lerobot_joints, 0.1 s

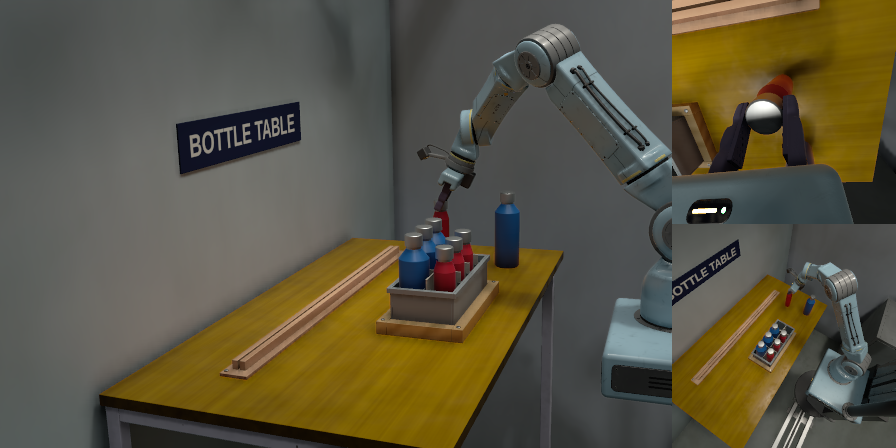R joints 9 37 -34 97 41 52 90, 587 -272 144, 42 3 -91, 7 -100 0, 31. Torso joints 540. Base. Camera 89 1539 515, 38 -90 -22, -92 -38 -4
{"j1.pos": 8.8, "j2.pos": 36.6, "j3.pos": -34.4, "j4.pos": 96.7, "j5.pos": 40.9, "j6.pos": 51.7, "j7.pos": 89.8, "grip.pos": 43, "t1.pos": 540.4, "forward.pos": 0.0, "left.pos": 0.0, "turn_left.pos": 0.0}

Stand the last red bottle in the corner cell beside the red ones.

{"j1.pos": 8.6, "j2.pos": 36.3, "j3.pos": -34.7, "j4.pos": 96.5, "j5.pos": 40.2, "j6.pos": 52.2, "j7.pos": 90.2, "grip.pos": 0, "t1.pos": 540.5, "forward.pos": 0.0, "left.pos": 0.2, "turn_left.pos": 0.0}
